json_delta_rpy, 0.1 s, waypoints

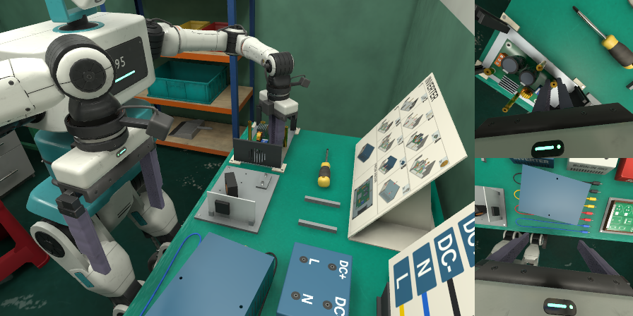R 356 -277 208, 0 0 -100, 0 -100 0, 128. L 430 294 38, 0 0 -100, 79 -61 0, 17. Base. Camera 647 -531 579, -32 76 -57, 93 37 -3

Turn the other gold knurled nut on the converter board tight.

{"right": {"position": {"x": 0.2, "y": 0.0, "z": -0.3}}, "left": {"position": {"x": 0.1, "y": -0.2, "z": 0.4}, "rotation": {"roll": 0.0, "pitch": 0.0, "yaw": -37.9}, "grip": 0.07}}
